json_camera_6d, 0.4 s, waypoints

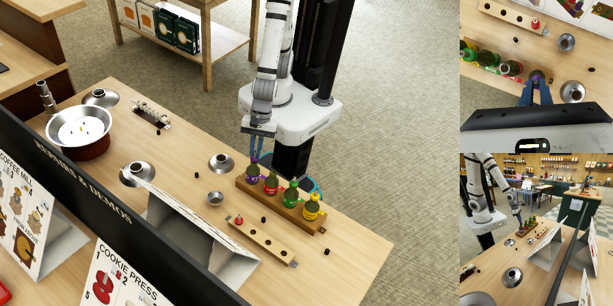R 85 -3 1277, -10 87 47, -97 -19 14, 12. Camera 1086, 2 -70 -72
{"arm": {"position": [0.085, -0.003, 1.277], "rotation": [-0.214, 0.447, -0.868, -0.972, -0.186, 0.144], "gripper": 0.012}}

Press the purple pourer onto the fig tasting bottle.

{"arm": {"position": [0.085, 0.006, 1.285], "rotation": [-0.215, 0.447, -0.868, -0.972, -0.187, 0.144], "gripper": 0.000}}
